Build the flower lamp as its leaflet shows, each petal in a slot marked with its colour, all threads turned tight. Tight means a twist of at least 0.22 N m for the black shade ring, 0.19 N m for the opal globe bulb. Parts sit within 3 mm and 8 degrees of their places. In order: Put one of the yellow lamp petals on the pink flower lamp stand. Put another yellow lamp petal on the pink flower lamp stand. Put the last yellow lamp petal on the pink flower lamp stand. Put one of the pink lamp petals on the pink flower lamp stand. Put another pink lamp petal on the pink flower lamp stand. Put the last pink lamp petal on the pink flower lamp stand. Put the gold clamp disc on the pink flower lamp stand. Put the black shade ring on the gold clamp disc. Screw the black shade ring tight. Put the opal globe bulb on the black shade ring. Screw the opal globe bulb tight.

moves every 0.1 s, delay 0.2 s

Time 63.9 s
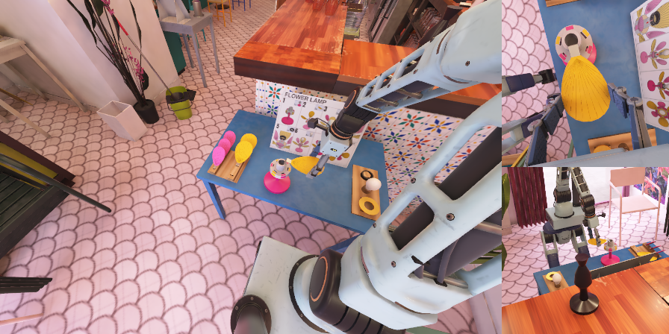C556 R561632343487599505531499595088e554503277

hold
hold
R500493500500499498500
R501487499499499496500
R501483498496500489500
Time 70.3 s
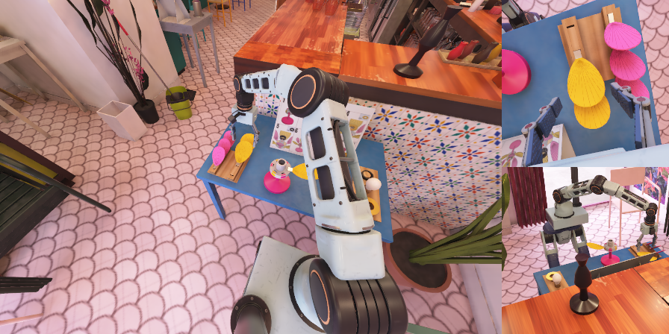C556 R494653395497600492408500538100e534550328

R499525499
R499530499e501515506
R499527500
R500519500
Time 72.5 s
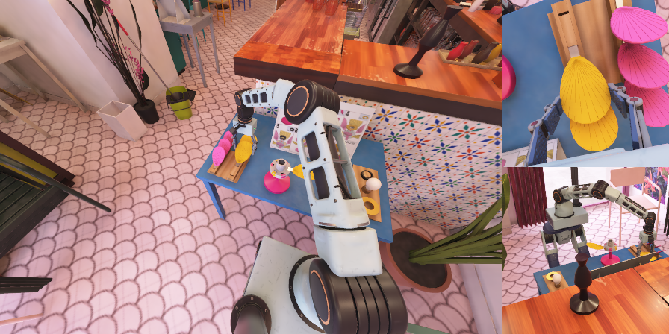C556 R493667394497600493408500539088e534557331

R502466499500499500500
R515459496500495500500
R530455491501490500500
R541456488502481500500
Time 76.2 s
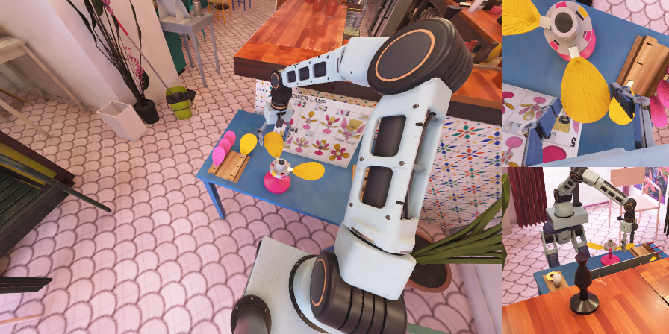C556 R527640383500600498402500480100e559529313

R500494500
R500486501
R497474506
R492467514502501500500
R484472528511504502500
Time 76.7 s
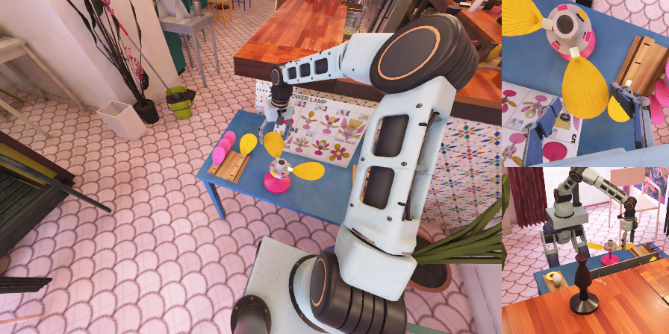C556 R527636383500600498402500480100e559528312

R476484540518507503500e492494496
R470507538514512504500
R465527533506517504500
R465541525498522503500
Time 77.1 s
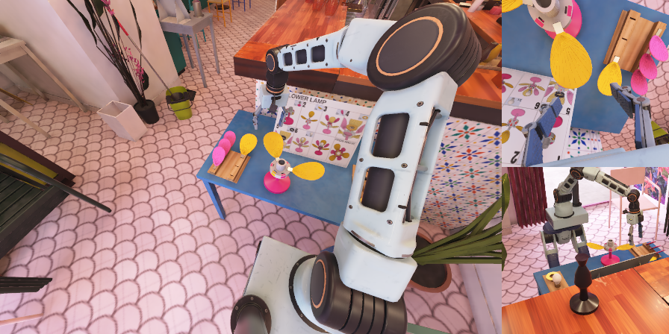C556 R519627397498599516401500488100e556526311

R466545519493525503500
R472542513490523502500
R477536508489521500500
R484525504491515500500
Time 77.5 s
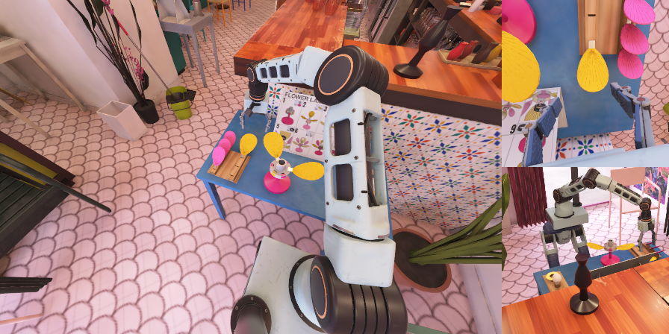C556 R505643406498599511402496520100e544540323

R491514502494508500500
R498505501498503500500
R499502500500501500500
hold
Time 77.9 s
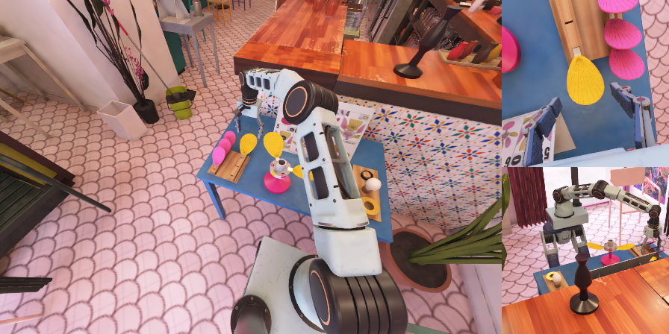C556 R499652408499600499408500539100e532559331

hold
R500508500
R500517500
R500526500
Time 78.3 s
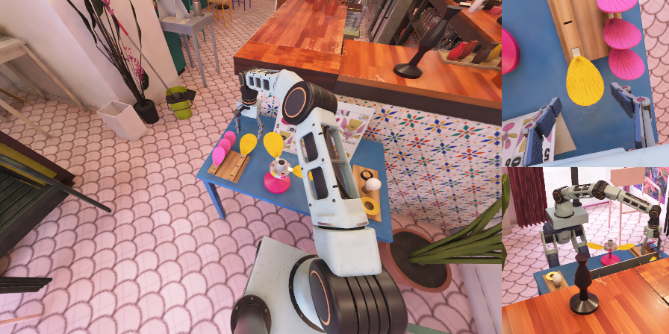C556 R499653408499600499408500539100e533558331

R500530500500500499500
R500528500
R500520500
R500510500
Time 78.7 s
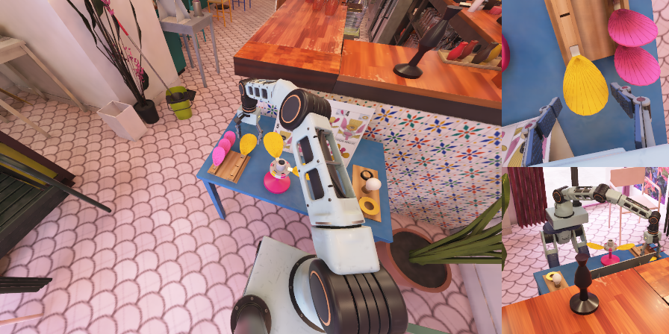C556 R499664408500600499408501539100e532564333

hold
hold
R500500500500500500482
hold
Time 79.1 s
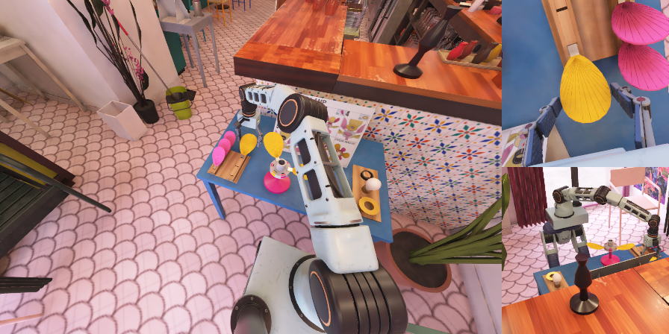C556 R499668408500600499408501539100e531567333

hold
hold
hold
hold
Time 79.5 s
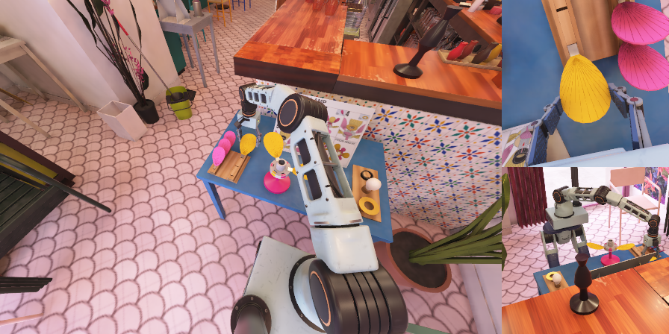C556 R499668408500600499408501539088e531567333

R500493500
R500486500
R500476500
R500469499
R500458496e507476492
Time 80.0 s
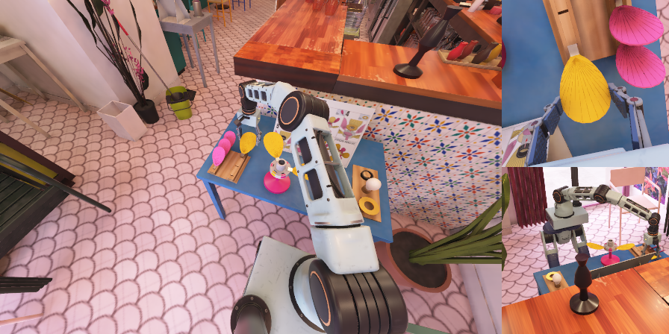C556 R499664408500600499408501539088e531565333

R500450490500498501500
R500452480503492501500
R498458469507485502500
R498466464511476502500
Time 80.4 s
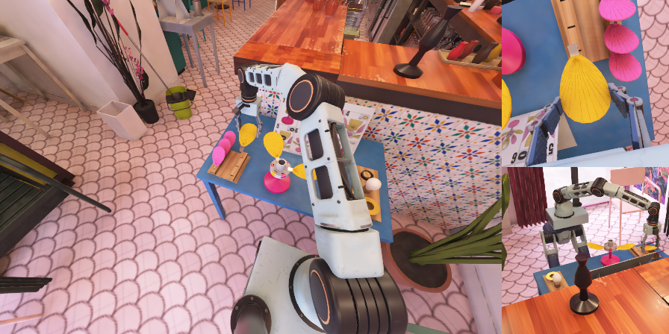C556 R499645405499600500407499537088e534554329

R498471464513468501500
R498478467513465499500
R498481469514463497500e522465463
R500483472514462495500
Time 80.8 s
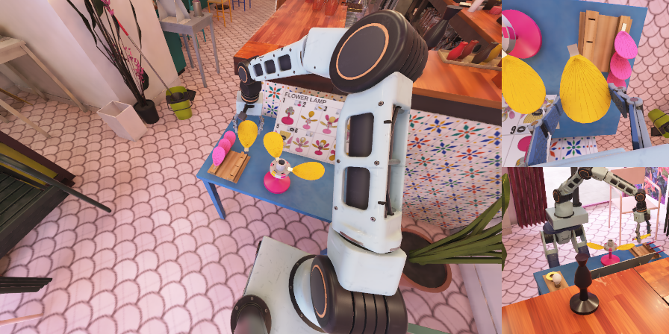C556 R498631391494598517400494498088e544527314

R501485473513462493500
R501487474512463491500
R501489473511462489500
R503491473509462487500
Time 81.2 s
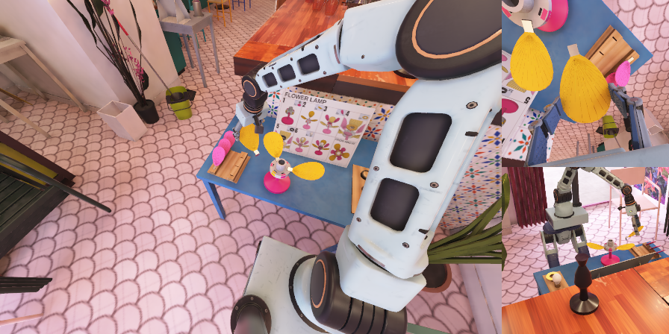C556 R498624378488594533418509444088e551514298

R504492472507461485500
R505494472503462485500
R506496471499462484500e522501493
R507498470495463485500
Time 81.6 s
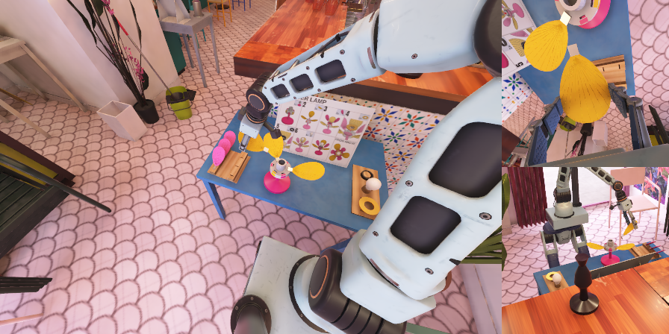C556 R499620365486592536472532409088e557506284

R508500469492463486500
R510502467489464488500
R512504465486466490500
R514507460485469493500
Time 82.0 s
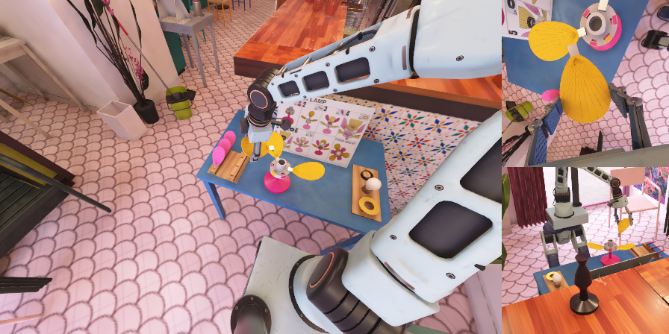C556 R502619353489597523524525406088e565508284

R515510456485473495500
R512517464489483496500
R508525476494493498500e508510511
R504525487
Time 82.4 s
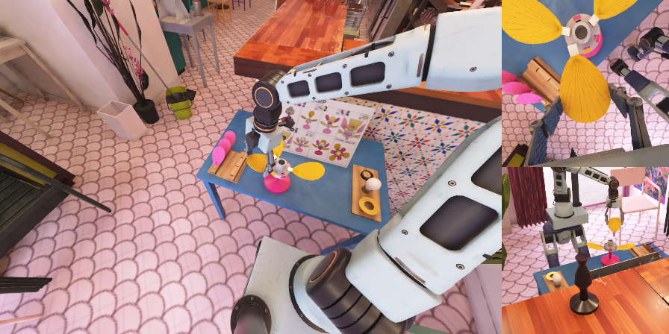C556 R508623336494600500564504423088e575515289

R502519495
R500510499
hold
hold
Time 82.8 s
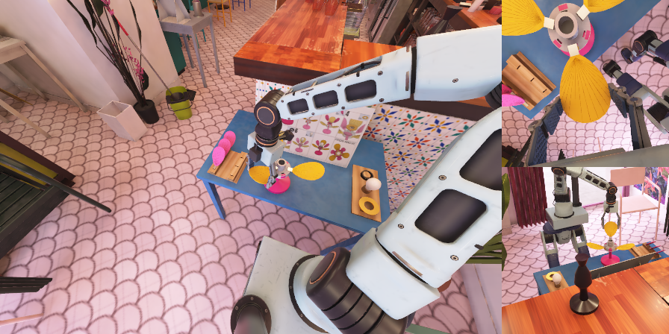C556 R510632331495600496566500425088e577518293

hold
hold
hold
R500500501
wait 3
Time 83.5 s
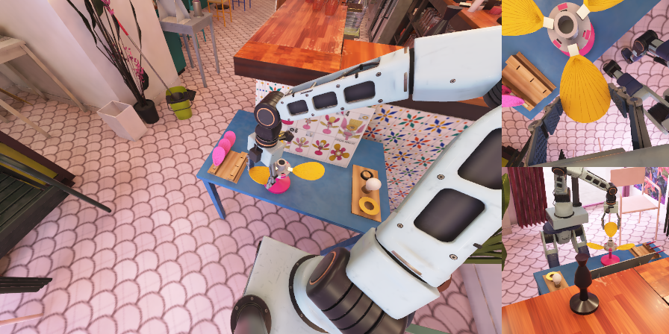C556 R510632331495600496566500425088e577518293

R500502500
R500505500
R500506499
R500506499
R500505500
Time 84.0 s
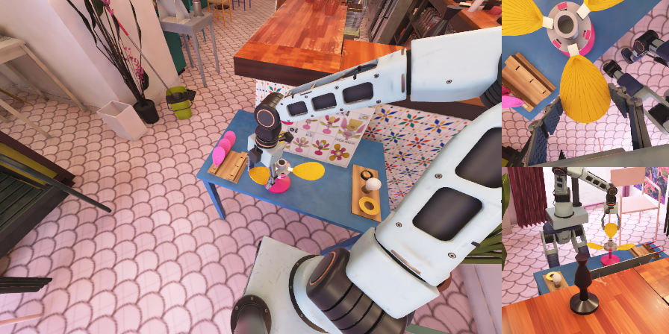C556 R510634331495600496566500425088e577519294

R500505500
R500507500
R500509500
R500509501
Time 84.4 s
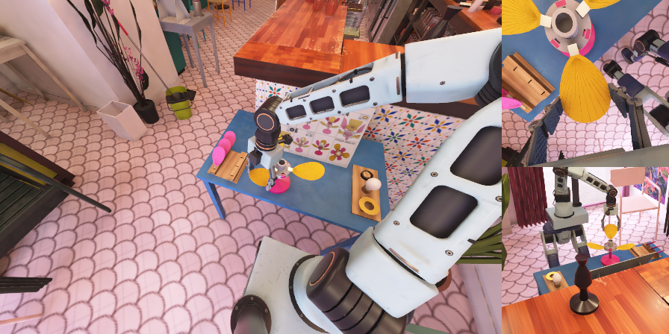C556 R510636331495600496566500425088e576519295

R501508501
R501505500500500501500
hold
R500500500500500500500
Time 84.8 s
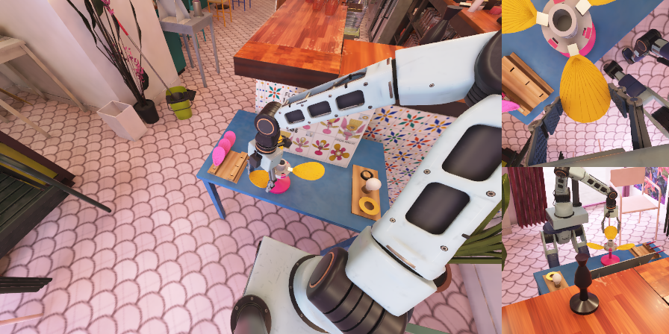C556 R510640331495600496566500425088e576521297

hold
R500500500500500500512
R500499500500500500500
hold
